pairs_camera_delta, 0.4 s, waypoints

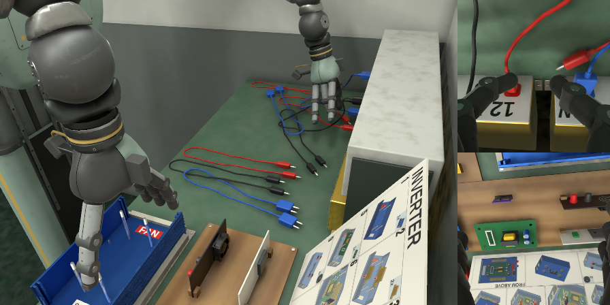R -133 105 484, 7 82 57, 42 -54 73, 126, tips 0 -75 145, 23 74 147, 0 74 147, -23 74 147. L 299 -126 1021, 34 87 35, 53 -48 70, 30, tips 0 25 145, 23 -98 133, 0 -23 147, -23 -100 131. Base. Camera 567, -7 -82 -57

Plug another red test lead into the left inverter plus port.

R: position x=+1 y=+0 z=+0 | L: position x=+23 y=-40 z=+59 rotation rx=+3.0 ry=+4.5 rz=+1.4 grip=+1 thumb thumb_x=+0 thumb_y=+0 thumb_z=+0 index index_x=+0 index_y=-4 index_z=-4 middle middle_x=+0 middle_y=-1 middle_z=+0 ring ring_x=+0 ring_y=-3 ring_z=-2 | base forward=+0 left=+0 turn_left=+0.0
